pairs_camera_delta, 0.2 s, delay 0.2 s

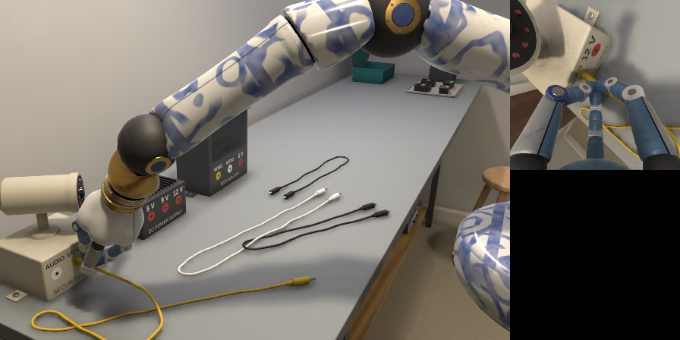R -249 135 753, -47 66 58, 70 68 -20, 0, tips 0 -4 144, 7 4 146, -6 5 146. Base. Camera 455, 1 -93 -36

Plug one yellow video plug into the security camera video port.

position x=+0 y=+0 z=+0 grip=+27 thumb thumb_x=+0 thumb_y=-18 thumb_z=+3 index index_x=+13 index_y=+8 index_z=+1 middle middle_x=-13 middle_y=+7 middle_z=+0 | base forward=+0 left=+0 turn_left=+0.0
